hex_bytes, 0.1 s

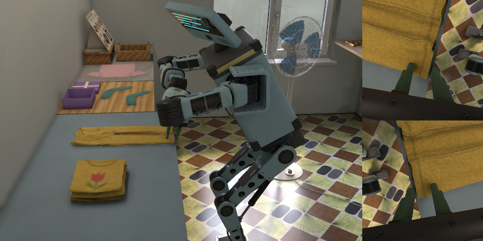R -54 823 1845, -19 98 -9, -98 -19 -6, 31. L -44 823 1699, -20 98 7, 98 20 5, 32. Base. Camera 853, 0 40 92, 100 0 0

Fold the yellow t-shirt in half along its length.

7FF7FC810800800800B748007FF810800800800B47800800800
